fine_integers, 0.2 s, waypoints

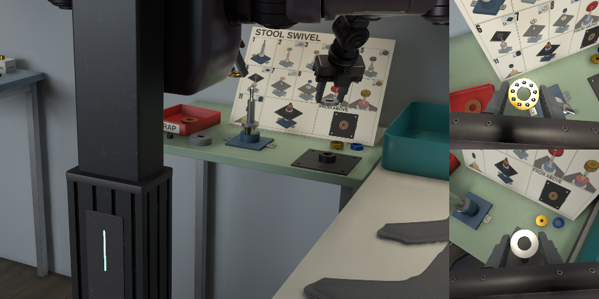R 483 -230 156, 44 28 -85, 54 -84 0, 45. L 560 50 179, 46 -25 -85, -48 -88 0, 48. Base. Camera -1122 -642 560, 87 37 -32, 40 -92 3
48335,-23020,15550,-27662,-8069,-7813,4498,56034,4967,17857,28121,-7149,7990,4792,0,0,0

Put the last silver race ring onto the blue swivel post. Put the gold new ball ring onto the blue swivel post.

48337,-23114,15560,-27655,-8079,-7820,3583,52654,1296,18785,27765,-7970,7873,3980,1,1,-2
